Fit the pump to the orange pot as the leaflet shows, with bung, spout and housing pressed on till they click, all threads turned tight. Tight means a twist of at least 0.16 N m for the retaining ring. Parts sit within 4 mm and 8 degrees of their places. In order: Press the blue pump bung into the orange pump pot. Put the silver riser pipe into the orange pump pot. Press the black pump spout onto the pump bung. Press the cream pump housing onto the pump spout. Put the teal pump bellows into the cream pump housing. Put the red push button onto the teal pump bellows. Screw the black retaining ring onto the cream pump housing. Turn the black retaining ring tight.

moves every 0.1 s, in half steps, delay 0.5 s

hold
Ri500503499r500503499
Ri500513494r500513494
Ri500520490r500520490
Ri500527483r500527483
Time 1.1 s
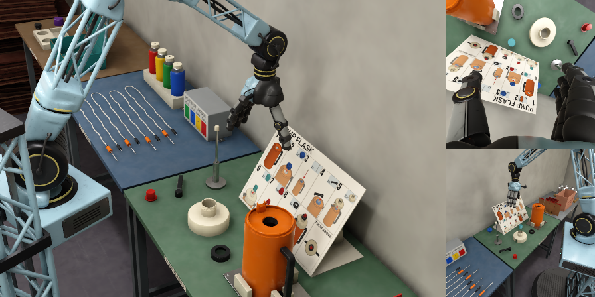C532 R531716618500600500427500568152t500408676i530590678m500590678r470590678e445587570

Ri500521485r500521485
Ri500514489r500514489
Ri500507494r500507494
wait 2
R501500510500502500500t500504500m500497500
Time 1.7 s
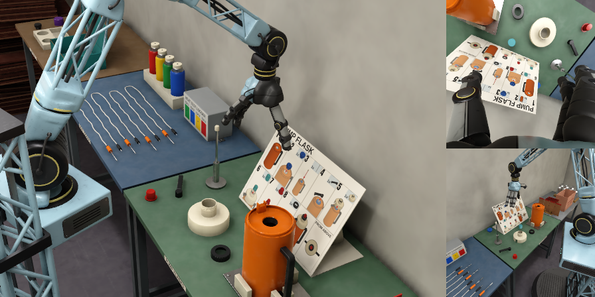C532 R531716618500600500427500568152t500407676i530618663m500590678r470618663e445587570

R502500527502506499500t500507500m500493500
R502502554503512497500t500510500m500490500
R505506582506522492500t500510499m500490499
R506508603509532489500t500510499m500490499
R507508615510540486500t500508500m500490500
R507508620510542484500t500506500m500490500
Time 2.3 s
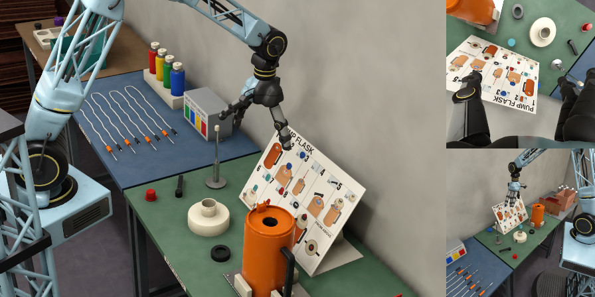C532 R531716620500600500428500569152t500410676i530624657m500588678r470624657e446587571

R507510622509540482500t500506500m500489500
R507512622508534485500t500507500m500489500
R507518622505524490500t500508500m500489500
R509534619502514493500t500508500m500489500
R510554610t500508500m500495500
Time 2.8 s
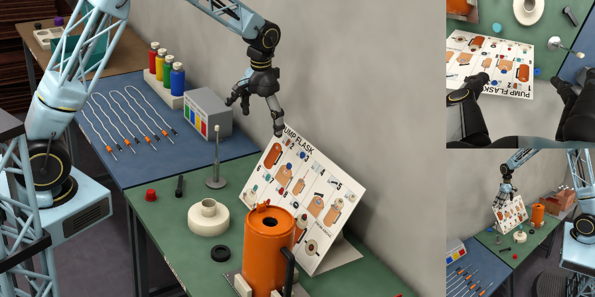C532 R534718648511599506453500588122t500425676i530624657m500570678r470624657e447590584

R508576592t500509499m500495500
R507596569t500509499
R503612543t500509500m500497500
R500620521t500502501i500499501m500492500r500499501
R500624506t500515499i500495505m500470495r500495505
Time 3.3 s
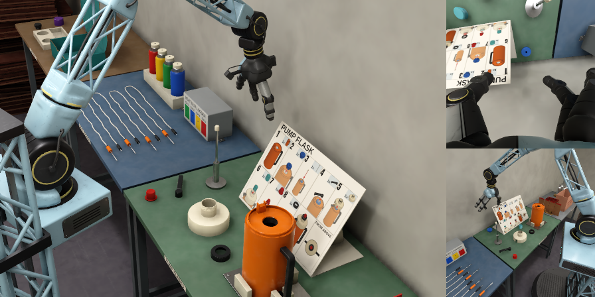C532 R536724677520598506471500596098t500434676i530624657m500555678r470624657e451601605

R499626498t500499500i500501500m500501500r500501500
R504618492t500501500m500509501
R514600483t500504500i500502498m500510502r500502498
R525582473t500503500m500504500
R535568464t500500499m500503500
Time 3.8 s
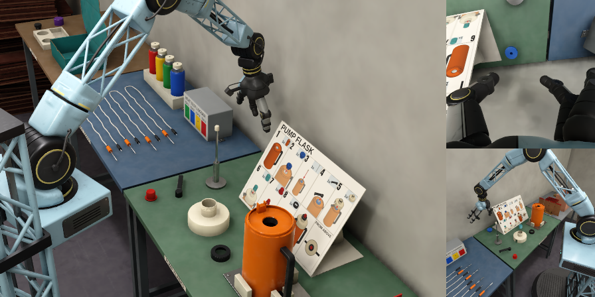C532 R537752691520598505471501596080t500443676i530624657m500547678r470624657e460618620

R535554466t500498500i500503497r500503497
R528536474t500498500i500503497r500503497
R516522484
hold
hold
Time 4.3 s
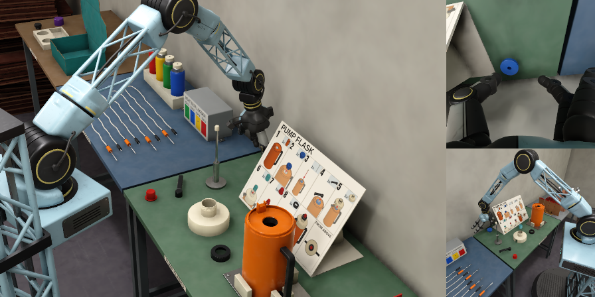C532 R541780687521598506471501596074t500450676i530623659m500547678r470623659e470632625

hold
hold
R500510500t500504500i500503498m500497500r500503498
R500522500t500507500m500493500
R498528501t500510500m500490500
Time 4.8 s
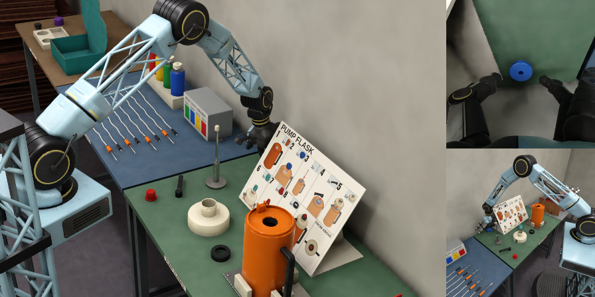C532 R546787682521598506471500596079t500448676i530622659m500550678r470622659e474635624

R500524500t500511500m500489500
R500514500t500512500m500488500
R500508500t500512500m500489500
Rt500506499i500498502m500491498r500498502
Rt500513497i500494505m500479494r500494505
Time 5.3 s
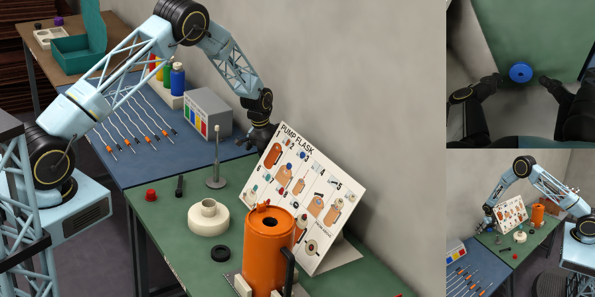C532 R546790682521598506471500596070t500452676i530624658m500546678r470624658e475638625

Rt500521494i500493506m500466488r500493506
R500502500t500522493i500492506m500465487r500492506
Rt500524493i500492506m500464487r500492506
Ri500492506r500492506
R500498500t500524493i500492505r500492505
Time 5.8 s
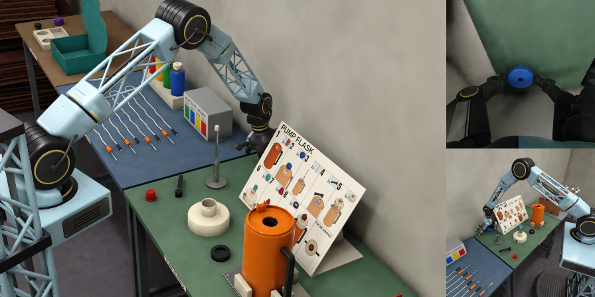C532 R546793682521598506471500596049t500463676i530624658m500535678r470624658e475639626

R498486501i500492505r500492505
R495468504i500492505r500492505
R484450516i500492505r500492505
R471440528i500492504r500492504
R463436535
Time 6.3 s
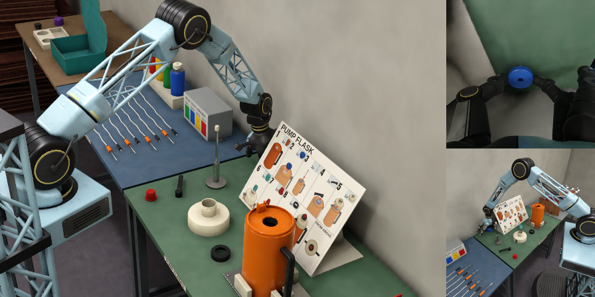C532 R546793682521598506471500596046t500464676i530612667m500534678r470612667e475639626

R464432532i500495502r500495502
R476420522
R489404512500502500500
R495390504501506502500
R499388496501512502500
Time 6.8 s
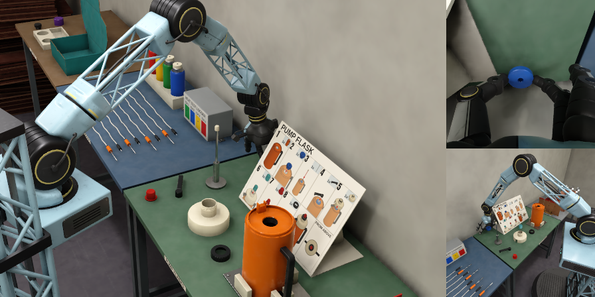C532 R540780688521598506471500596046t500464676i530598675m500534678r470598675e469630625

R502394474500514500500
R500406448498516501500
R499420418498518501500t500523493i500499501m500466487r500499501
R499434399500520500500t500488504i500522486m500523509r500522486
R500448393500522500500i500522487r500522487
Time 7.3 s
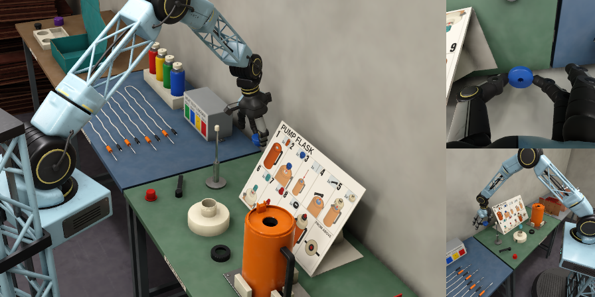C532 R537757691521598506474500596046t500464676i530596676m500534678r470596676e459616620

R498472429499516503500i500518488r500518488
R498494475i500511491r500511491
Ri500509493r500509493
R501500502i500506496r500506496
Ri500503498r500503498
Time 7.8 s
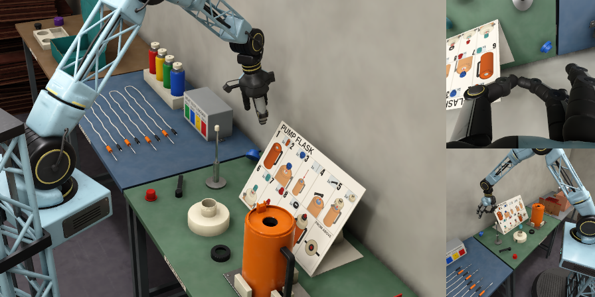C532 R537735672523597503490499599012t500478673i530606670m500514673r470606670e449600605

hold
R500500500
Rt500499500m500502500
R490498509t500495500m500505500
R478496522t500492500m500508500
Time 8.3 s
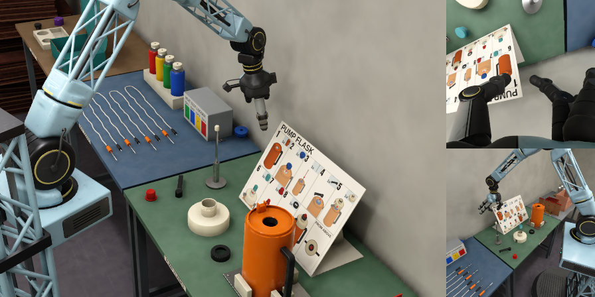C532 R536732665521598501495500600037t500468676i530625657m500529678r470625657e449599603

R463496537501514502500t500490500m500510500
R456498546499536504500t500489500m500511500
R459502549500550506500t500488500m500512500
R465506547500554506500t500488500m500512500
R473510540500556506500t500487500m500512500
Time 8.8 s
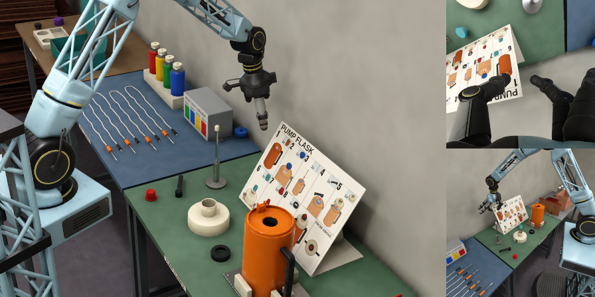C532 R535732667521598501495500600043t500466676i530625657m500532678r470625657e448598604

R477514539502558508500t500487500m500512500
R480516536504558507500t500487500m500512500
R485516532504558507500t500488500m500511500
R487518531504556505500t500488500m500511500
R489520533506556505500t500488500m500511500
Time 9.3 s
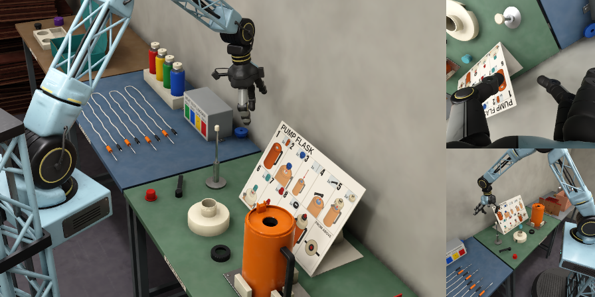C532 R525732678516599494533500594076t500450676i530625657m500549678r470625657e443603617

R490520528508558504500t500488500m500511500
R491518526508558504500t500488500m500511500
R494520527508556504500t500488500m500511500
R492520528507556502500t500487500m500511500
R493520525507556502500t500491501m500511500
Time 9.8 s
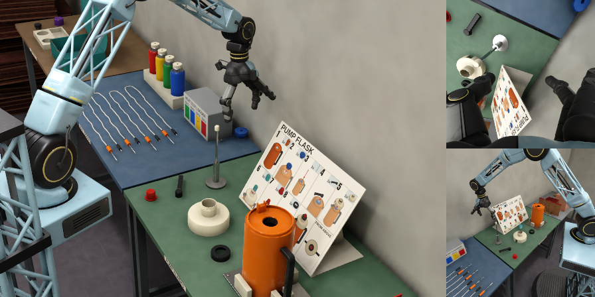C532 R520737688506599492577501564111t500432676i530625657m500567678r470625657e443610627

R494518527509556501500t500493500
R495520525508558499500t500495500
R495522525508558498500
R494520527508556498500
R496520527508556498500
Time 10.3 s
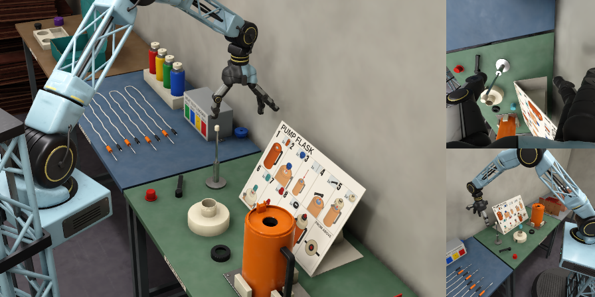C532 R517743696500600496599501514148t500414676i530625657m500585678r470625657e442615633

R498522526507556496500
R498522526507556496500
R496522528507556496500
R500522527505556494500
R501526529504556492500
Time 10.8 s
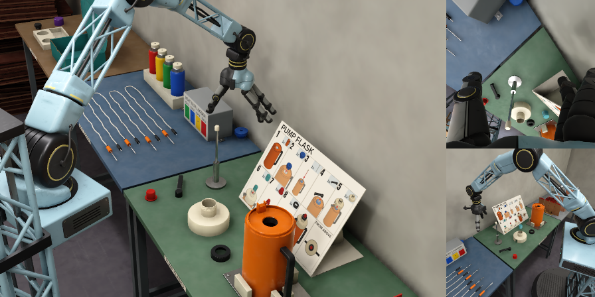C532 R516748703500600504592501460152t500407676i530625657m500590678r470625657e439619639

R502526533504556492500
R504526532504558492500
R506528532504558492500
R507530536501556491500
R508532537501556491500
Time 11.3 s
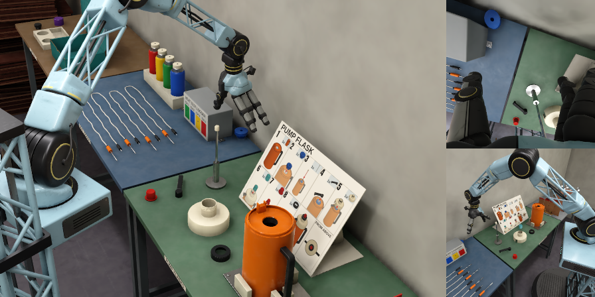C532 R516754711507599507558501419152t500407676i530625657m500590678r470625657e431625648

R510542543501552491500
R510550545500546494500
R511556541499530496500
R510558532
R507556521
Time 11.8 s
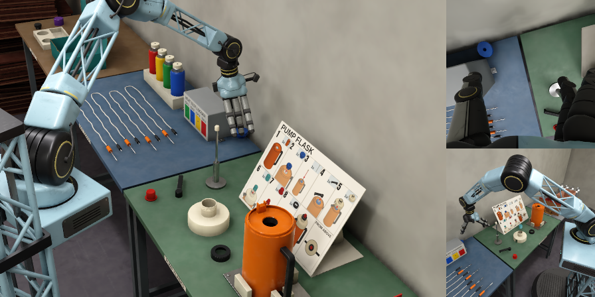C532 R518762720517599503508502400152t500407676i530625657m500590678r470625657e423640661

R504552513502500499500
R502546506
R501538502
R500524500
hold
